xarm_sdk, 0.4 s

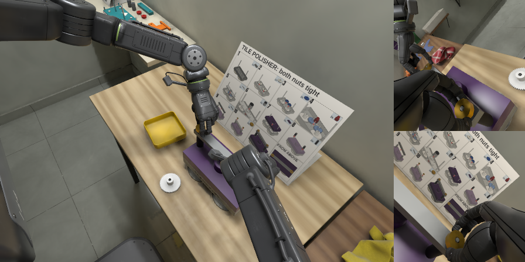R 506 -99 168, -1 -1 -100, 99 13 -1, 22, tips 13 22 104, 20 57 105, 5 57 104, -8 34 54, -17 33 48. L 498 113 168, 0 2 -100, 24 97 2, 22, tips 11 -23 104, 20 -57 105, 5 -57 104, -8 -34 54, -18 -33 49. Base. Camera 213 -239 724, 38 49 -79, 80 -60 0
right.set_servo_cartesian([505.6, -99.0, 168.2, -179.6, 0.4, 97.4])
right.set_gripper_position(236)
right.move_thumb(12.8, 22.2, 104.1)
right.move_index(20.3, 57.0, 104.8)
right.move_middle(4.8, 57.3, 104.1)
right.move_ring(-8.1, 33.9, 53.6)
right.move_little(-17.3, 32.7, 48.2)
left.set_servo_cartesian([498.2, 113.4, 168.0, 178.9, -0.1, 165.8])
left.set_gripper_position(230)
left.move_thumb(10.9, -22.6, 103.6)
left.move_index(20.4, -57.2, 104.8)
left.move_middle(4.8, -56.9, 104.1)
left.move_ring(-8.2, -33.8, 53.9)
left.move_little(-18.0, -32.9, 48.8)
base.move(0.0, 0.0, 0.0)

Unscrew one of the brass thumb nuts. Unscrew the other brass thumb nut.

right.set_servo_cartesian([505.4, -100.2, 168.0, -179.4, -0.1, 148.1])
right.set_gripper_position(66)
right.move_thumb(15.9, 53.1, 90.9)
right.move_index(17.7, 41.4, 99.8)
right.move_middle(4.5, 44.0, 99.3)
right.move_ring(-8.1, 33.8, 50.9)
right.move_little(-17.1, 32.7, 45.7)
left.set_servo_cartesian([497.1, 112.5, 168.9, 179.8, 0.1, 216.3])
left.set_gripper_position(53)
left.move_thumb(17.2, -50.0, 93.2)
left.move_index(18.3, -41.1, 99.9)
left.move_middle(4.4, -43.1, 99.6)
left.move_ring(-8.2, -33.8, 51.2)
left.move_little(-17.0, -32.9, 46.8)
base.move(0.2, 0.0, 0.0)
